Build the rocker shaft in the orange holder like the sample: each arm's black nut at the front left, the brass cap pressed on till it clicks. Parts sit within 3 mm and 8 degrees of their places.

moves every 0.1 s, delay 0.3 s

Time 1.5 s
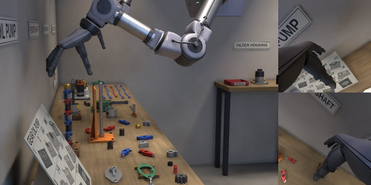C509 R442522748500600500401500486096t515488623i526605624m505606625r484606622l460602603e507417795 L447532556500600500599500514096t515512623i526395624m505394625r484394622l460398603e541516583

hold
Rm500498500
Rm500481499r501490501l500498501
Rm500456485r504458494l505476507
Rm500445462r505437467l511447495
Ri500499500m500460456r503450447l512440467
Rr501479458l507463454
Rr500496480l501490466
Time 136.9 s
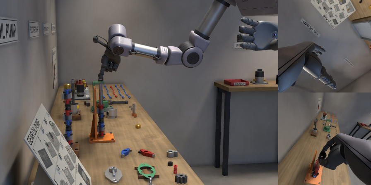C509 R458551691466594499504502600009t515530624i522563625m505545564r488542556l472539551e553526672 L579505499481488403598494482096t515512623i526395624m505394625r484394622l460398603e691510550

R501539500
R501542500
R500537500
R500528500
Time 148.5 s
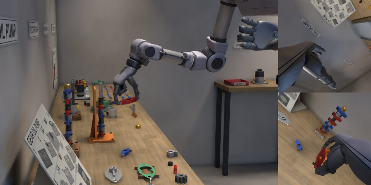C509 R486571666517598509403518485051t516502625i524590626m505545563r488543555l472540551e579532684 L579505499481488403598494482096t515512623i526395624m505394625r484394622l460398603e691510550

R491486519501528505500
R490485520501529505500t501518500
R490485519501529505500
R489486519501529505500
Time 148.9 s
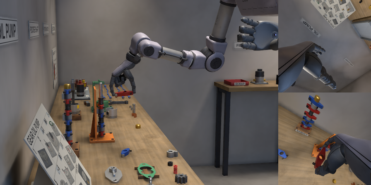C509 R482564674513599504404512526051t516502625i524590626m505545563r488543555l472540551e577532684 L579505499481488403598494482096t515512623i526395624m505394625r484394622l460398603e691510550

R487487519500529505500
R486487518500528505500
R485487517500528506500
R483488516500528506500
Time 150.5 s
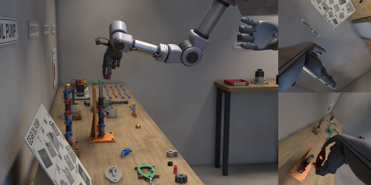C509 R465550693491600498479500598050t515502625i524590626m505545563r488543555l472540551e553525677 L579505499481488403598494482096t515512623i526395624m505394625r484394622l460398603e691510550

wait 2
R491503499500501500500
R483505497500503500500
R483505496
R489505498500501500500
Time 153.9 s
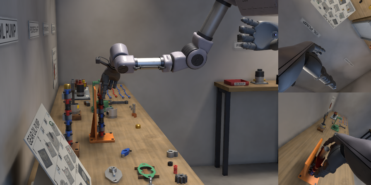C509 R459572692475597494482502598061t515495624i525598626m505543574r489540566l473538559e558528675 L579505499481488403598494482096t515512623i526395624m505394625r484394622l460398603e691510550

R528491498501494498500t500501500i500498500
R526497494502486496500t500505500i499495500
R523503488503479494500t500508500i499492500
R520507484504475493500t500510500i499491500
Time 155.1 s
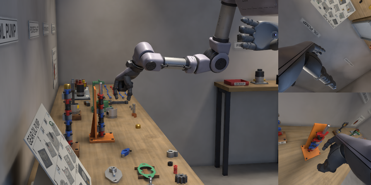C509 R483574681498600494424503565030t515515625i523577626m505543574r489540566l473538559e583533683 L579505499481488403598494482096t515512623i526395624m505394625r484394622l460398603e691510550

R513512480500473494500t500501500i500499500
R514512480500472494500t500501500i500501500
R514512480500472494500
R514512479499472494500
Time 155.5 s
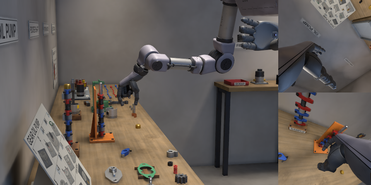C509 R490579671510599498404510526025t515518624i523573625m505543574r489540566l473538559e589534683 L579505499481488403598494482096t515512623i526395624m505394625r484394622l460398603e691510550

R514512479499473494500
R514512480499473495500
R514513480498473495500
R514513481498473494500
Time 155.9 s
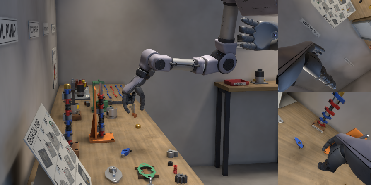C509 R497584663519598504403519486026t515518624i523575626m505543574r489540566l473538559e591534681 L579505499481488403598494482096t515512623i526395624m505394625r484394622l460398603e691510550

R514512480498472494500
R514512480497472495500
R515513481497472495500
R516513481497472494500
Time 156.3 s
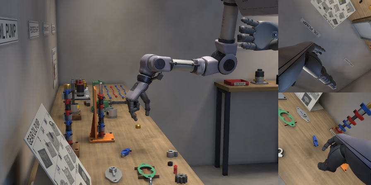C509 R503589654524597511418526449026t515518624i523575626m505543574r489540566l473538559e589535678 L579505499481488403598494482096t515512623i526395624m505394625r484394622l460398603e691510550

R514512482496473494500
R515512482496473494500
R515511483496474494500
R516512482495473494500
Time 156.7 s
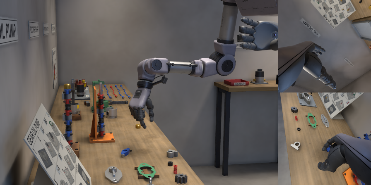C509 R510595646526595517448528420026t515518624i523575626m505543574r489540566l473538559e586536672 L579505499481488403598494482096t515512623i526395624m505394625r484394622l460398603e691510550

R515512483495473494500
R515511484495473494500
R515511484494473494500
R515511484494473494500
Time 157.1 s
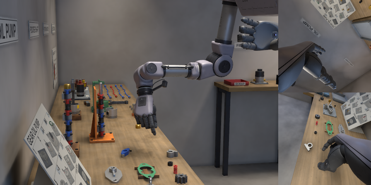C509 R515599640526594520480526405026t515518624i523575626m505543574r489540566l473538559e583536666 L579505499481488403598494482096t515512623i526395624m505394625r484394622l460398603e691510550

R515510485494474494500
R515509485494474494500
R515509486494475494500
R512507489495480495500
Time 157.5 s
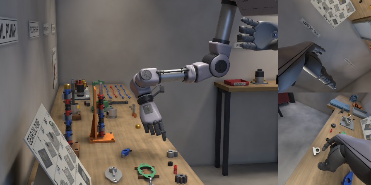C509 R522604633526594523521518404026t515518624i523575626m505543574r489540566l473538559e577536657 L579505499481488403598494482096t515512623i526395624m505394625r484394622l460398603e691510550

R509505491496485497500
R505503494498490498500
R503502497499494499500
hold
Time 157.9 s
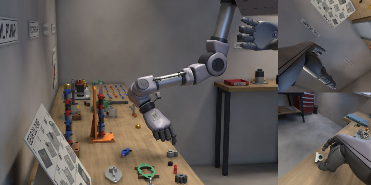C509 R528608628525594524554507416026t515518624i523575626m505543574r489540566l473538559e572534648 L579505499481488403598494482096t515512623i526395624m505394625r484394622l460398603e691510550

hold
hold
hold
hold
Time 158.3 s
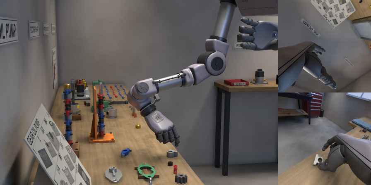C509 R529609626524594524562504422026t515518624i523575626m505543574r489540566l473538559e571533645 L579505499481488403598494482096t515512623i526395624m505394625r484394622l460398603e691510550

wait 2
R500508501
R500516501
R500519501
R500517500
R501515500
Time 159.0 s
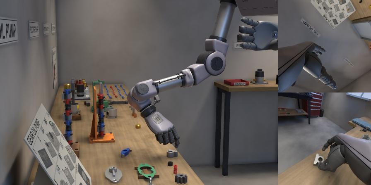C509 R529611626525594524562504422026t515518624i523575626m505543574r489540566l473538559e571533645 L579505499481488403598494482096t515512623i526395624m505394625r484394622l460398603e691510550

R500511500500500500500t500502500i500498500
R500506500t500505500i499495500
Rt500509500i499492500
Rt500511500i499490500
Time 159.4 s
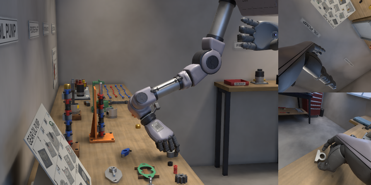C509 R529618626525594524562504422026t515518624i523575626m505543574r489540566l473538559e566532644 L579505499481488403598494482096t515512623i526395624m505394625r484394622l460398603e691510550

Rt500510500i499490500
Rt501505498i500494498
Rt502512496i499487495m500500497r500500498l500500498
Rt503520493i499480492r500500497
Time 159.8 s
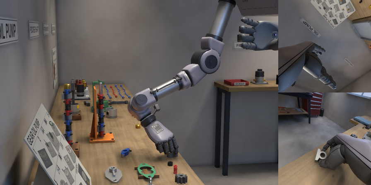C509 R529619626525594524562504422013t515527625i522567626m505543574r489540566l473538559e565531644 L579505499481488403598494482096t515512623i526395624m505394625r484394622l460398603e691510550

Rm500500497r500500497l500500497
Rt503521494i498480493m500500497r500500497
Rt504520494m500500497r500500497l500500498
Rm500500497r500500497l500500498
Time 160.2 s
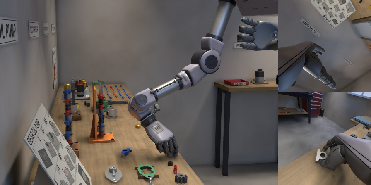C509 R529619626525594524562504422011t513528624i522565625m505543571r489540563l473538557e565531644 L579505499481488403598494482096t515512623i526395624m505394625r484394622l460398603e691510550

hold
R500499500t506520494m500500497r500501497l500501498
R500490500
R499478500m500500497r500501498l500501498
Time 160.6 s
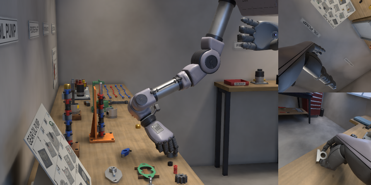C509 R529619626525594524562504422011t513528624i522565625m505543567r489540560l473538555e565531644 L579505499481488403598494482096t515512623i526395624m505394625r484394622l460398603e691510550

R498467502500501500500
R496462504501504501500m500501498r500501499l500501498
R492468507503513503500
R489479509505522505500
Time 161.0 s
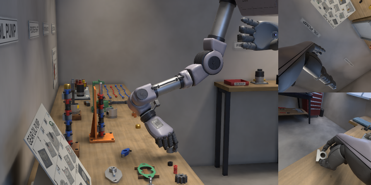C509 R529611626524594524562504421011t513528624i522565625m505544564r488541557l473539552e570533645 L579505499481488403598494482096t515512623i526395624m505394625r484394622l460398603e691510550

R486485512506527506500r500501499l500501499
R485486513506527506500
R484486513505527506500
R484486514505527507500
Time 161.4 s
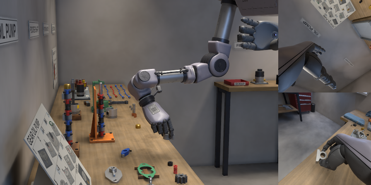C509 R525600630524594523538513408011t513528624i522565625m505544563r488542556l472540551e577536653 L579505499481488403598494482096t515512623i526395624m505394625r484394622l460398603e691510550

R485486515505527507500
R485485514504527506500
R485485514504527506500
R484485515504527506500
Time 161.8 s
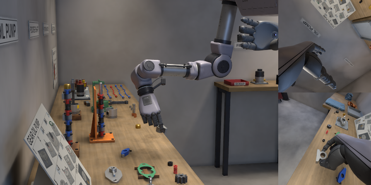C509 R518595635524595521502521402011t514528624i522565625m505544563r488543556l472540550e581536661 L579505499481488403598494481096t515512623i526395624m505394625r484394622l460398603e691510550

R485485516503527506500
R484484516503528506500
R485484517502528506500
R485484517502528506500
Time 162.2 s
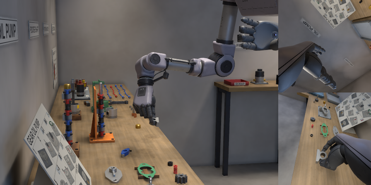C509 R511587642523596516458525413011t514528624i522565625m505544563r488543556l472540550e586536671 L579505499481488403598494481096t515512623i526395624m505394625r484394622l460398603e691510550

R486485518502527506500
R485484517501527506500t506520494
R485484517501528506500
R485484518500528506500
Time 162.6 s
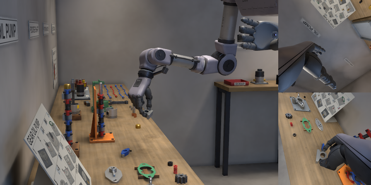C509 R505581649520597510425522438011t514528624i522565625m505544563r488543556l472540550e590535677 L579505499481488403598494481096t515512623i526395624m505394625r484394622l460398603e691510550

R486485518500528506500
R486484519500528506500
R486484518499527506500
R486485519499527506500
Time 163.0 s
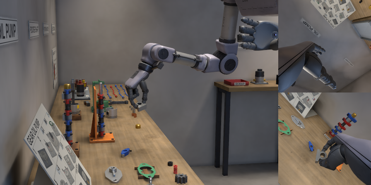C509 R498574656514599503405515474012t515528624i522565625m505544563r488543556l472540550e592534681 L579505499481488403598494482096t515512623i526395624m505394625r484394622l460398603e691510550

R486485520498528506500
R486485518498527506500
R486486519498527506500
R487486519497528506500
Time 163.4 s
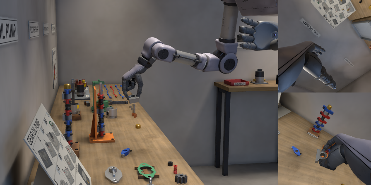C509 R492567664506600497401506513012t515528624i522565625m505544563r488543556l472540550e591534682 L579505499481488403598494482096t515512623i526395624m505394625r484394622l460398603e691510550

R487486519497528506500
R486486518497528507500
R486488518496527507500
R486488518496527507500
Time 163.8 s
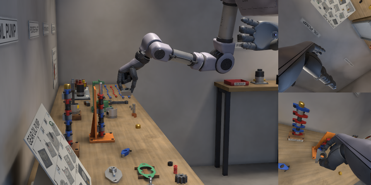C509 R486561672495600492414499551012t515528624i522565625m505544563r488543556l472540550e587534682 L579505499481488403598494481096t515512623i526395624m505394625r484394622l460398603e691510550

R486488518496527507500
R485488517495527507500
R485490518495527507500
R484491518495527507500
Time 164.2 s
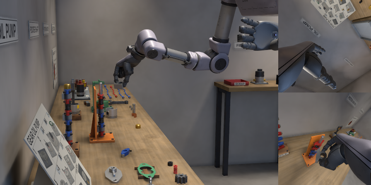C509 R479556680481598491441496581012t515528624i522565625m505544563r488543556l472540550e580533681 L579505499481488403598494481096t515512623i526395624m505394625r484394622l460398603e691510550

R484492516494525507500
R484493516494524507500
R487494514495520506500
R489496510496516504500
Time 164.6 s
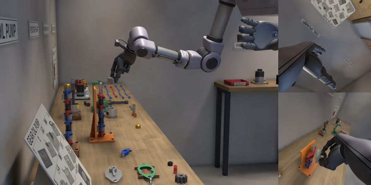C509 R472552687468594493477499597012t515528624i522565625m505544563r488543556l472540550e571531681 L579505499481488403598494481096t515512623i526395624m505394625r484394622l460398603e691510550

R493498506498510503500
R496499503499505502500
hold
hold
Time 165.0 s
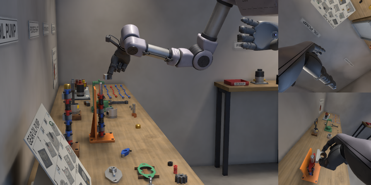C509 R467550692460592496500505600012t515528624i522565625m505544563r488543556l472540550e564529680 L579505499481488403598494481096t515512623i526395624m505394625r484394622l460398603e691510550

hold
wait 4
R491502498501505499500
R482504496501509498500
R480503494501508499500
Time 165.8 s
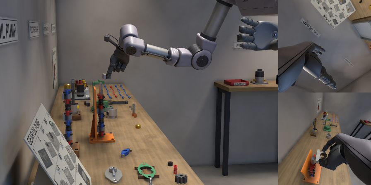C509 R467550692459591496501505600012t515528624i522565625m505544563r488543556l472540550e564529680 L579505499481488403598494482096t515512623i526395624m505394625r484394622l460398603e691510550

R485503497501506499500
R492506499
R495509499
R499513499
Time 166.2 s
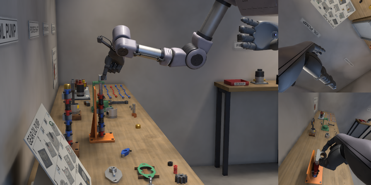C509 R461551691461592501510504599012t515528624i522565625m505544563r488543556l472540550e556528673 L579505499481488403598494482096t515512623i526395624m505394625r484394622l460398603e691510550

R500516500
R500522500
R500527500
R501524500
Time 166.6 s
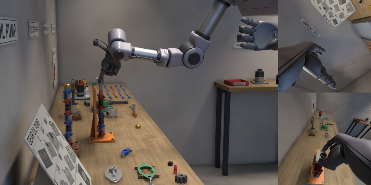C509 R459555690461592502513503599012t515528624i522565625m505544563r488543556l472540550e554527670 L579505499481488403598494482096t515512623i526395624m505394625r484394622l460398603e691510550

R500516500t503515496i499484495
R500508500t501505499i500495499
Rt500499500i500501500
hold
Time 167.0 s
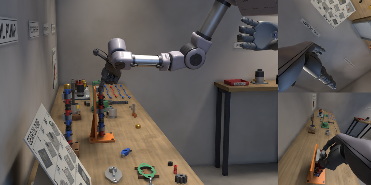C509 R459566690461592502513503599012t515528624i522565625m505544563r488543556l472540550e555528669 L579505499481488403598494482096t515512623i526395624m505394625r484394622l460398603e691510550

Rt500499500
Ri500500499
Rt500497500i500502500
Rt501493500i501506500m500499503r500499503l500499503
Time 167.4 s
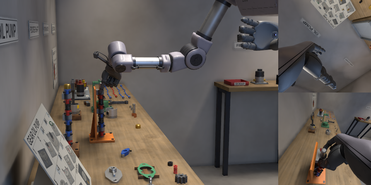C509 R459567690461592502513503599015t515526624i522567626m505544563r488543556l472540550e556528669 L579505499481488403598494482096t515512623i526395624m505394625r484394622l460398603e691510550

Ri501506500m500500506r500498506l501498505
Rt500497500i500504500m500500506r500497507l501498506
Ri500501500m500500506r500499506l500499505
Rm500499505r500500504l500499504
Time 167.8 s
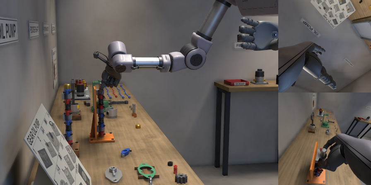C509 R459567690461592502513503599021t515521624i523571625m505544565r488542557l472540552e556528669 L579505499481488403598494482096t515512623i526395624m505394625r484394622l460398603e691510550

Rm500500504r500500503
hold
Rm500500501
R501499500
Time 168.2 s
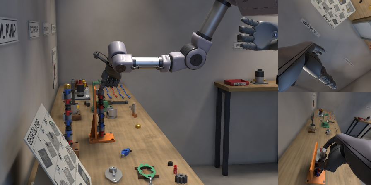C509 R459567690461592502513503599024t515520624i523573625m505544573r489540565l473537559e556528669 L579505499481488403598494482096t515512623i526395624m505394625r484394622l460398603e691510550

R509495501
R519491502
R526492501501497499500
R526494498501493498500t500498500i500502500
R522501493502485495500t500494500i500506500
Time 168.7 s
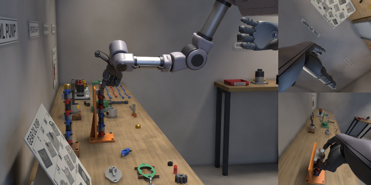C509 R461566691461592502513503599023t515520624i523573625m505543574r489540566l473537559e557529670 L579505499481488403598494482096t515512623i526395624m505394625r484394622l460398603e691510550

R517507489503477493500t500491500i501509500
R514512485503473493500t500489500i501510500
R513514484503473493500t500489500i501510500
R513515482503472493500t500489500i501511500
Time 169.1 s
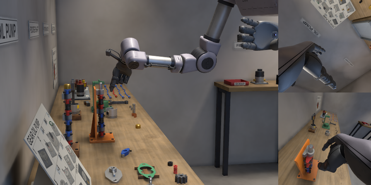C509 R472565688467594497492500600031t515515624i523579625m505543574r489540566l473537559e570533675 L579505499481488403598494482096t515512623i526395624m505394625r484394622l460398603e691510550

R511514482503472494500t500489500i501511500
R510515482502471494500t500489500i501510500
R509516482502471495500
R506515482502472495500
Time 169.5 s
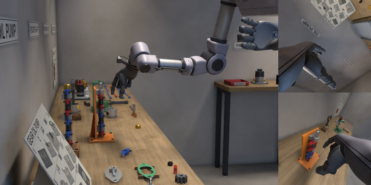C509 R477570681478597492458498591049t515503624i525591626m505543574r489540566l473537559e578534676 L579505499481488403598494482096t515512623i526395624m505394625r484394622l460398603e691510550

R504515481501472496500
R502515480501471496500
R502515481501472496500
R501515481501472497500
